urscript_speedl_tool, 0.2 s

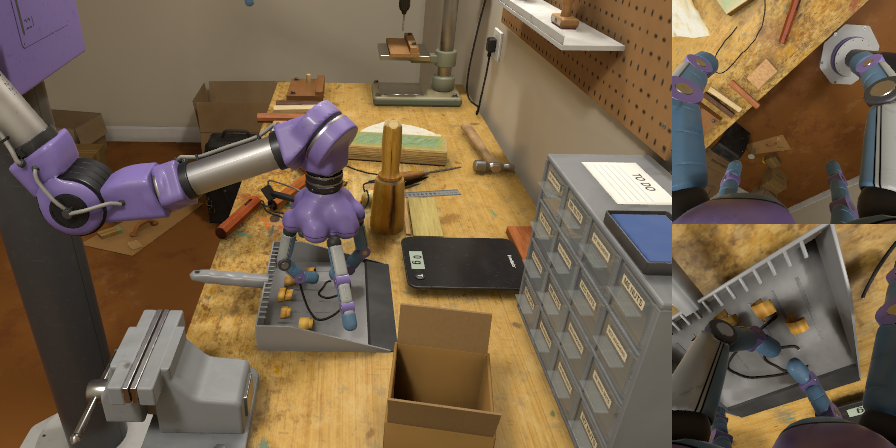R -16 590 839, 0 100 0, 96 0 29, 18, tips 0 -19 163, 144 0 159, 0 19 163, -145 0 158. L -197 212 1501, 0 100 0, 3 0 -100, 195, tips 0 110 179, 110 0 179, 0 -110 179, -110 0 179. Camera 1411, 0 50 87, 100 -1 0

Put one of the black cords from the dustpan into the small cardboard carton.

speedl(in_tool([0.000, 0.000, 0.053, 0.00, 0.00, 0.00]), a=5) # right
rq_move(231) # right
set_thumb([0.000, 0.000, 0.000]) # right
set_index([0.000, 0.000, 0.000]) # right
set_middle([0.000, 0.000, 0.000]) # right
set_ring([0.000, 0.000, 0.000]) # right
speedl(in_tool([0.000, 0.000, 0.000, 0.00, 0.00, 0.00]), a=5) # left
rq_move(0) # left
set_thumb([0.000, 0.000, 0.000]) # left
set_index([0.000, 0.000, 0.000]) # left
set_middle([0.000, 0.000, 0.000]) # left
set_ring([0.000, 0.000, 0.000]) # left
